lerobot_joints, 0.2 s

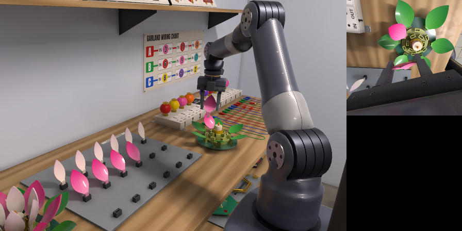R joints 42 44 63 1 74 26, 466 -359 158, 0 2 -100, -93 -37 -1, 51. Torso joints 470. Base. Camera -26 664 525, 51 -79 -34, -83 -56 4
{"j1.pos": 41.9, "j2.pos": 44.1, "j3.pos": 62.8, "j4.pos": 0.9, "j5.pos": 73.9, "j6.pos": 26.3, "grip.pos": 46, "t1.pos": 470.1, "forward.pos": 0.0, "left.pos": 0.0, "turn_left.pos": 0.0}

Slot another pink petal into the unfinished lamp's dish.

{"j1.pos": 47.0, "j2.pos": 47.3, "j3.pos": 58.8, "j4.pos": 0.5, "j5.pos": 74.4, "j6.pos": 34.2, "grip.pos": 42, "t1.pos": 470.1, "forward.pos": 0.0, "left.pos": 0.0, "turn_left.pos": 0.0}
